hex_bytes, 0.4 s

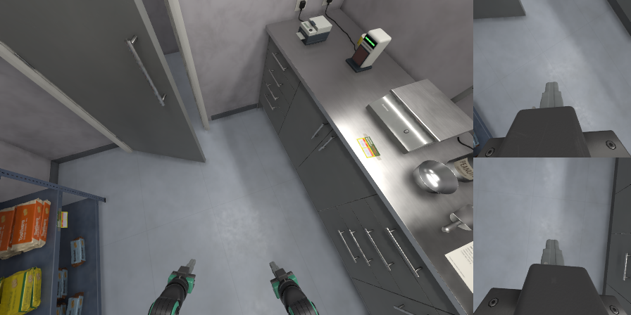R 145 811 -109, -12 93 34, 94 0 34, 0. L -177 814 -101, 6 93 35, 99 0 -14, 0. Base. Head 0 66. Camera 1673, 0 91 41, 100 0 0

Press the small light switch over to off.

800800800800800800FFF800800800800800800FFF8C78F880F800800
